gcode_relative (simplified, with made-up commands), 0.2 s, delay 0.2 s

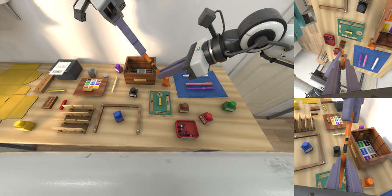R 441 -58 182, 30 64 -70, 91 -42 0, 12. L 478 19 259, -30 -64 -71, 89 7 -45, 13. Base. Head 0 56. Camera 141 0 453, 56 0 -83, 0 -100 0

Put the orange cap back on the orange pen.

T1 G91 G1 X0.0 Y0.0 Z0.0 A0.0 B0.0 C0.0 S0.2
T2 G91 G1 X-0.4 Y-0.3 Z-0.4 A0.0 B0.0 C0.0 S0.0
